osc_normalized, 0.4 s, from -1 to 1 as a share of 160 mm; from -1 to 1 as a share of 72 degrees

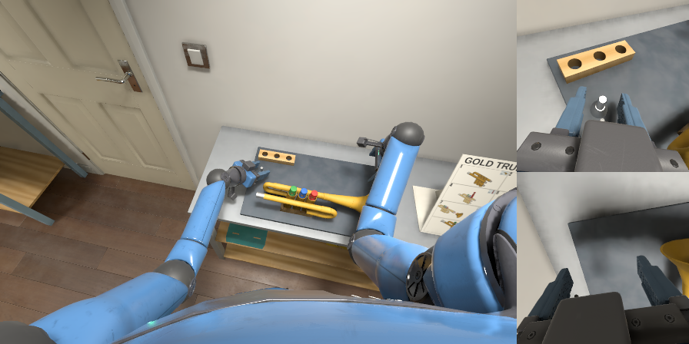R 493 -493 124, 19 -9 -98, -91 36 -21, 94. L 596 -106 53, 44 -70 -56, -84 -54 0, 47. Base. Camera 99 -11 831, 53 -9 -84, -16 -99 0

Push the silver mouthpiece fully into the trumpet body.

[0.000, 0.000, 0.000, 0.000, 0.000, 0.000, -0.99, 0.016, -0.025, -0.113, 0.000, 0.000, -0.003, 0.56, 0.000, 0.000, 0.000]
